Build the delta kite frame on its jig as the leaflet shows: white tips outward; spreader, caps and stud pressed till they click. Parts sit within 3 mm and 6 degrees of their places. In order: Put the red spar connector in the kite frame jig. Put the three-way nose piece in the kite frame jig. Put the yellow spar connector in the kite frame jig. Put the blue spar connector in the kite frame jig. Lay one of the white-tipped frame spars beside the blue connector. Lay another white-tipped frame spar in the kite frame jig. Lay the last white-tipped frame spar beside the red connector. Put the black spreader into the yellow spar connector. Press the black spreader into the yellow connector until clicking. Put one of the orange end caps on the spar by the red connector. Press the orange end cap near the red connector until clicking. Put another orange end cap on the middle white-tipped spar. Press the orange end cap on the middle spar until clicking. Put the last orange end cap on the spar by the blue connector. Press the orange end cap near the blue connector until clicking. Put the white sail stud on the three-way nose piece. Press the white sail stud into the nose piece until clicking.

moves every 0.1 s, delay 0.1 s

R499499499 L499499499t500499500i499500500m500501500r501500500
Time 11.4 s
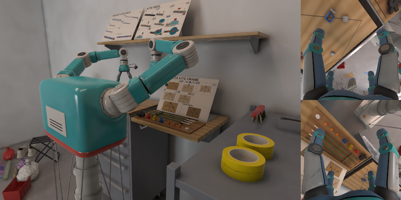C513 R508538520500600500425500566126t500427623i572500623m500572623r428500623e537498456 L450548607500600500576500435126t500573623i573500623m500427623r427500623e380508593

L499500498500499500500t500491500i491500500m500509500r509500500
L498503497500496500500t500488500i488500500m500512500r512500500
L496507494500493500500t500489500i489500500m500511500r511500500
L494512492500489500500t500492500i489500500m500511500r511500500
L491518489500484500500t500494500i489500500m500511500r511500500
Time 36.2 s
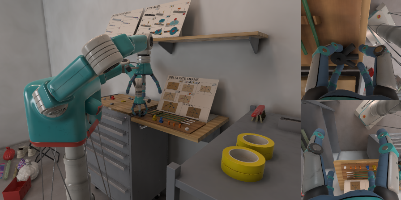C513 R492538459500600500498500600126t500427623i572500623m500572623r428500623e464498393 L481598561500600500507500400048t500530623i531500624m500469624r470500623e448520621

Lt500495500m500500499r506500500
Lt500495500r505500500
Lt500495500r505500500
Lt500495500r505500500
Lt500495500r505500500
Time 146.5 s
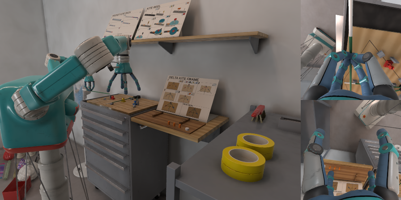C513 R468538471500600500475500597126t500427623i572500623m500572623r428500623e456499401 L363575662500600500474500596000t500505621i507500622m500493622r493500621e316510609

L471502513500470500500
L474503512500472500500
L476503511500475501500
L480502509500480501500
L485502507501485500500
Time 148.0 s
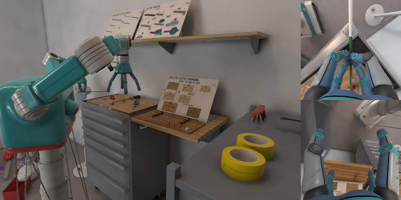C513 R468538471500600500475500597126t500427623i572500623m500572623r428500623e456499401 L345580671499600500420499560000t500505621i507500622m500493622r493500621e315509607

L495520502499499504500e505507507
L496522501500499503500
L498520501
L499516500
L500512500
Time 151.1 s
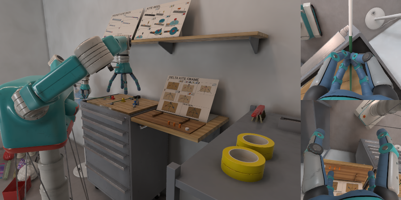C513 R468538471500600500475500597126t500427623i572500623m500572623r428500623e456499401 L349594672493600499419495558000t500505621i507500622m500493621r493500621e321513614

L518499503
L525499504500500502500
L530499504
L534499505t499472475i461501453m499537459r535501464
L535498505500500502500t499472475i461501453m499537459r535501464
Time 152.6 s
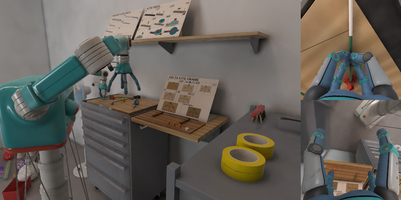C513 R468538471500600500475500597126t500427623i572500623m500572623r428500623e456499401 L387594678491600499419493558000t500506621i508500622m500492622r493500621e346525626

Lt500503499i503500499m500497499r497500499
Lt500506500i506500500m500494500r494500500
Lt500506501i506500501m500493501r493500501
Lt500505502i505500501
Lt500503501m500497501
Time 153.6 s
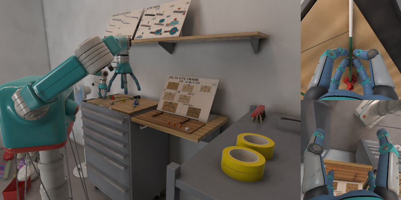C513 R468538471500600500475500597126t500427623i572500623m500572623r428500623e456499401 L386593678490599499419493558020t500517623i517500623m500483623r483500623e345525626

L477485497500500498500
L469487496500500497500
L465490494500500496500t500496500i495500500m500504500r505500500
L462491493500500496500e468487485
L464491494500500497500t500496500i495500500m500504500r505500500
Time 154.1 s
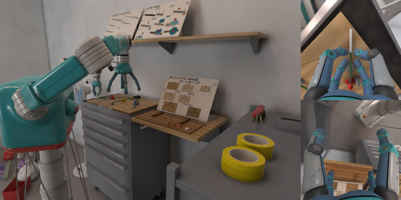C513 R468538471500600500475500597126t500427623i572500623m500572623r428500623e456499401 L373587676495600499419496558019t500516623i516500623m500484623r484500623e333518621

L470493496500500497500t500497499i495500498m500505498r506500498
L478495497500500498500t500489494i483500490m500516491r517500490
L485496498t500497498i495500497m500505498r506500497
L491497498t500493496i488500494m500511494r512500493
Lt500499500i497500499m500503499r503500499
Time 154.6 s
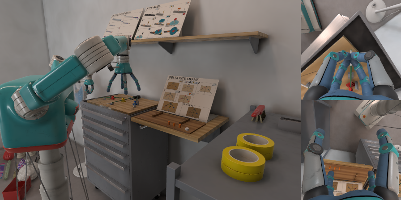C513 R468538471500600500475500597126t500427623i572500623m500572623r428500623e456499401 L359584674500600500419500558003t500509621i506500620m500492620r494500620e322514614

Lt500501501i501500501m500499501r500500501
Li501500501m500500501
Lt500502501i502500501m500499501r498500501
L499501500501500499500t500501502i504500502m500498502r496500502
L498505500t500501501m500498501
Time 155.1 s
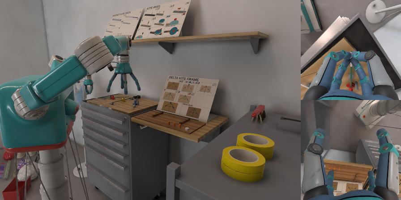C513 R468538471500600500475500597126t500427623i572500623m500572623r428500623e456499401 L358584674499600500419500558006t500510622i508500621m500491622r492500622e321513614

L496511499
L495517499r499500500
L495520500
L498520500
L504515500
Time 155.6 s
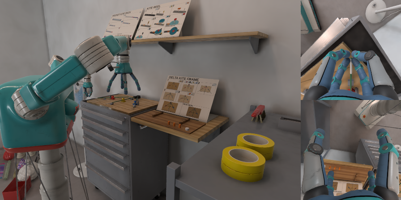C513 R468538471500600500475500597126t500427623i572500623m500572623r428500623e456499401 L357591674500600500419500558009t500511623i511500623m500489623r489500623e322514614

L512506501
L517501503
L518499503
L517499503
L516499502
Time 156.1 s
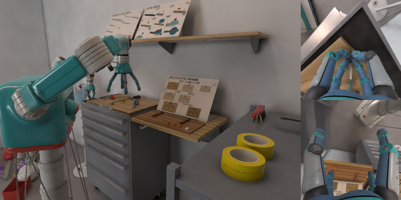C513 R468538471500600500475500597126t500427623i572500623m500572623r428500623e456499401 L363595675500600500419500558009t500511623i511500623m500489623r489500623e326516618

L513498501
L510499501
L508499501
L508499501
L510498502
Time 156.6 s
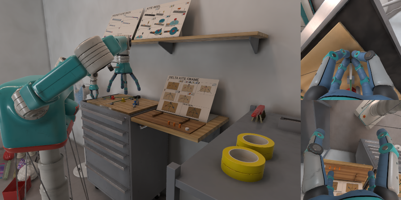C513 R468538471500600500475500597126t500427623i572500623m500572623r428500623e456499401 L370596676500600500419500558009t500511623i511500623m500489623r489500623e330518620

L511498502
L510499501
L509499501
L505498501
L498496500
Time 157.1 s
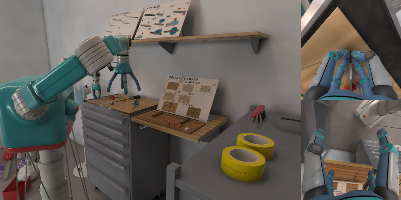C513 R468538471500600500475500597126t500427623i572500623m500572623r428500623e456499401 L376595676500600500419500558009t500511623i511500623m500489623r489500623e334519622

L494490499
L493483498m500501500
L494477499
L497475500
L499477500
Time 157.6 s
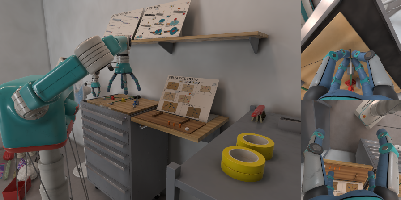C513 R468538471500600500475500597126t500427623i572500623m500572623r428500623e456499401 L374589676500600500419500558009t500511623i511500623m500489623r489500623e331517620

L500484500
L499490500
hold
hold
hold
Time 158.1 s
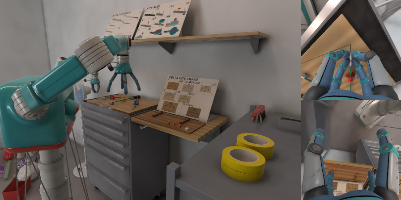C513 R468538471500600500475500597126t500427623i572500623m500572623r428500623e456499401 L373582676500600500419500558009t500511623i511500623m500489623r489500623e330516619

B504500496
B515500485
L502499500 B529499468
L507500500500501500500 B542498452
B550499443
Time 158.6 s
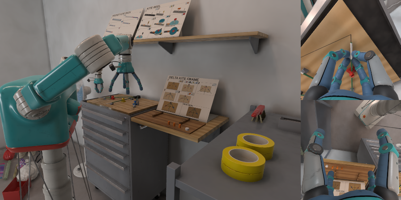C513 R473537468501600500479500598126t500427623i572500623m500572623r428500623e460499399 L387582677501600500421501561009t500511623i511500623m500489623r489500623e342516622

R500499500 L501499500 B553498437
L499499500 B551496440
B545495454
B533494473
L496498501 B517493495
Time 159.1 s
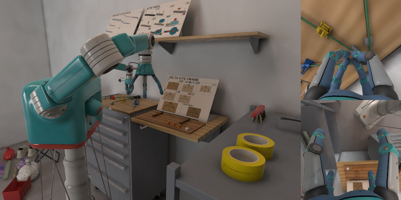C513 R496538450500600500501500600126t500427623i572500623m500572623r428500623e465499386 L458582673501600500437500578009t500511623i511500623m500489623r489500623e400516630

L490497503
L491497502
R498498500 L499499499
hold
hold
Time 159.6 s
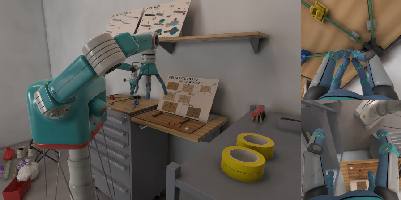C513 R499538450501600500502500600126t500427623i572500623m500572623r428500623e469499386 L463582673501600500438501578009t500511623i511500623m500489623r489500623e406516630

hold
hold
hold
hold
L502498497500501500500t500506500i506500500m500494500r494500500 B500500500
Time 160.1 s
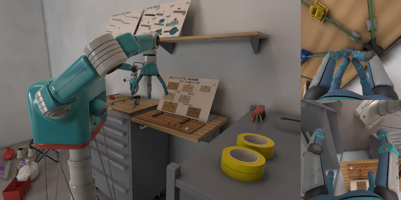C513 R499538450500600500501500600126t500427623i572500623m500572623r428500623e469499386 L462582673501600500438500578009t500511623i511500623m500489623r489500623e405516630

L503497492
L507496485500503500500
L511496480500504500500
L515495473500505500500
L519494466500507500500
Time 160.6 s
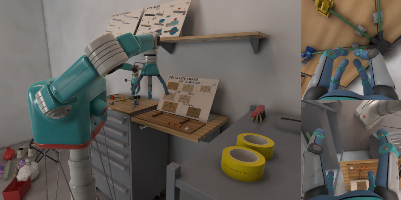C513 R499538450500600500502500600126t500427623i572500623m500572623r428500623e469499386 L466581667501600500441500581020t500517623i517500623m500484623r483500623e405516629

L523495460500508500500
L525496456500508500500
L525497455500509500500
L525498455499509500500
L525499456499509500500
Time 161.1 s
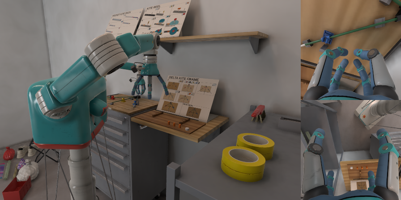C513 R499538450500600500501500600126t500427623i572500623m500572623r428500623e469499386 L479579645501600501454500589021t500517623i517500623m500483623r483500623e408516630

L525500456500509500500
L525501456500509500500
L525502456500508500500
L525503456500508500500
L524504456499509500500
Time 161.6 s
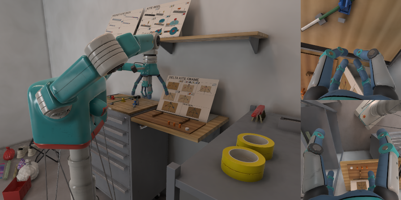C513 R499538450500600500501500600126t500427623i572500623m500572623r428500623e469499386 L493580621500600501469500595021t500517623i517500623m500483623r483500623e421521631

L524505456499509500500e535509494
L524506457500508500500e537507491
L523507459500508500500
L520508463500507500500
L516506471500506500500
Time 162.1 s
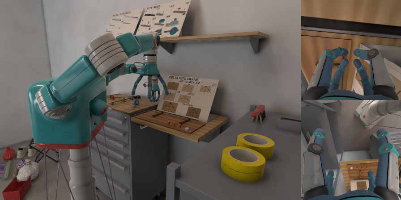C513 R499538450500600500501500600126t500427623i572500623m500572623r428500623e469498386 L507583598500600500485500599021t500517623i517500623m500483623r483500623e441526627

L512504477500505500500
L508503484
L505502490500502499500
hold
L499499499
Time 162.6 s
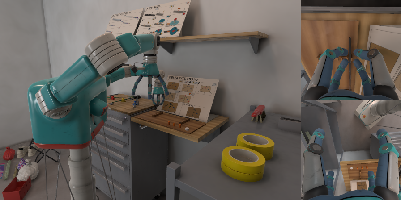C513 R499538450500600500501500600126t500427623i572500623m500572623r428500623e469498386 L514586586500600501492499600021t500517623i517500623m500483623r483500623e451529623

hold
hold
L502499497
L506500494
L512500489
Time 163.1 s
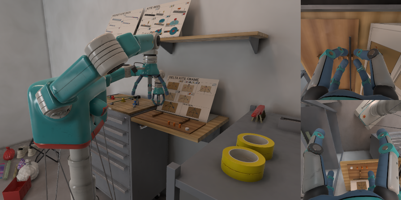C513 R499538450500600500501500600126t500427623i572500623m500572623r428500623e469498386 L514587585500600500493500600021t500517623i517500623m500483623r483500623e452530623

L517501485
L523502479
L527503474
L531503471
L533503470
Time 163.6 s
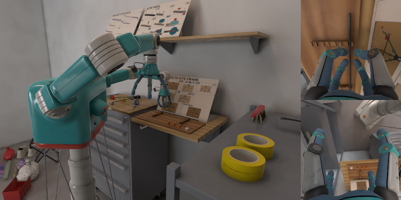C513 R499538450500600500501500600126t500427623i572500623m500572623r428500623e469498386 L525588576500600500493500600021t500517623i517500623m500483623r483500623e464533615

L534504469
L533504470
L530503472
L525504476
L517509483
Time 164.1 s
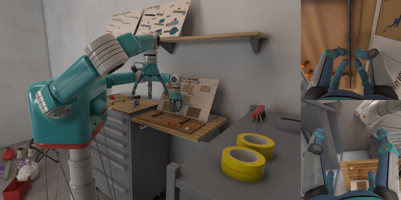C513 R500538450500600500501500600126t500427623i572500623m500572623r428500623e469498386 L544591560499600500493500600021t500517623i517500623m500483623r483500623e480537595

L510514490
L504513496
L501509499
L499504500
hold
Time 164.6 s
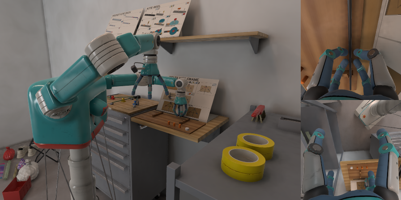C513 R500538450500600500501500600126t500427623i572500623m500572623r428500623e469498386 L549597555500600500493500600021t500517623i517500623m500483623r483500623e485541587

hold
Lt500496500i496500500m500504500r504500500
Li495500500m500505500r505500500
Lt500496500i495500500m500505500r505500500
Lt500496500i495500500m500506500r506500500
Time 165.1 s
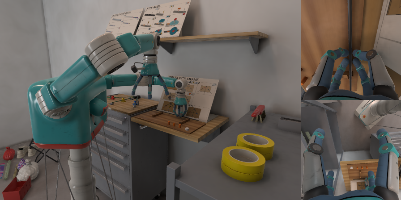C513 R500538450500600500501500600126t500427623i572500623m500572623r428500623e469498386 L549598555500600500493500600015t500514623i514500623m500486624r486500623e485541587

Lt500496501i499500500m500500499r505500500
Lt500496500m500500499r506500499
Lt500495497i489500495m500511495r510500495
Lt500483488i471500481m500529481r526500481
L499498500t500477482i464500470m500537470r533500471
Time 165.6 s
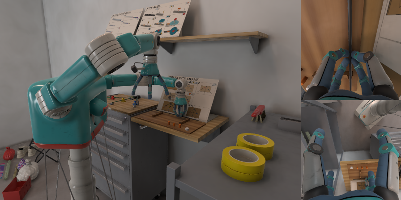C513 R500538450500600500501500600126t500427623i572500623m500572623r428500623e469498386 L549598555500600500493500600008t500509623i512500623m500488623r491500623e485541587

L499495500t500479484i466500472m500534472
L500493501t500483487i471500475m500529476r529500474
L500492501i472500477m500528477r528500476
L499492500
L498494500
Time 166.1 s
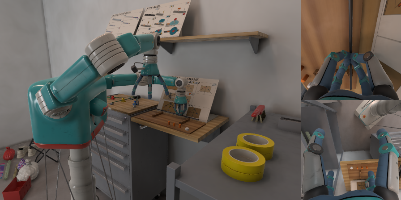C513 R500538450500600500501500600126t500427623i572500623m500572623r428500623e469498386 L550595555500600500493500600000t500506620i507500621m500493621r493500622e485540587

hold
hold
hold
L499494500
L499489500
L499481500
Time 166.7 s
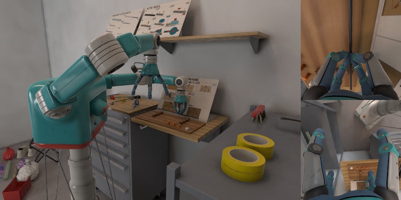C513 R500538450500600500501500600126t500427623i572500623m500572623r428500623e469498386 L549593555500600500493500600000t500506620i507500622m500493621r493500622e484539587

L497475502
L488472510
L478474519
L470480528
L464487533
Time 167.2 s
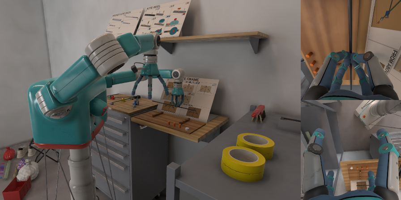C513 R500538450500600500501500600126t500427623i572500623m500572623r428500623e469498386 L543581561500600500493500600000t500506620i507500622m500493621r493500622e481533594

L462491536e467490541
L461493537i472500476m500529476
L461494536
L461495536i471500476m500529475r529500476
L461495537t500482486i470500474m500530473r530500474
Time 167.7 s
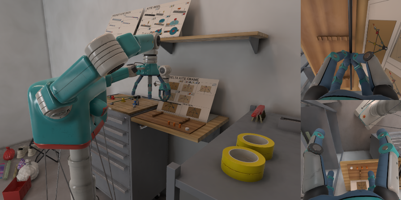C513 R499538450500600500501500600126t500427623i572500623m500572623r428500623e469499386 L522577580501600500493500600000t500506620i507500622m500493622r493500622e462528615

L462495536
L461496536
L461497536
L461497537499500501500
L462497536
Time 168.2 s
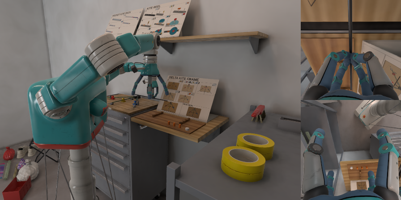C513 R499538450500600500501500600126t500427623i572500623m500572623r428500623e469499386 L501576600500600500493500600000t500506620i507500622m500493622r493500622e437524628

L462498536
L461499536
L461499536
L461499537
L462500536
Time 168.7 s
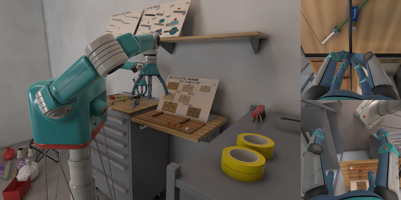C513 R499538450500600500501500600126t500427623i572500623m500572623r428500623e469499386 L480576620500600500493500600000t500506620i507500622m500493622r493500622e411517630

L461501536e462493492
L461502536
L462502537
L464503535
L468504530
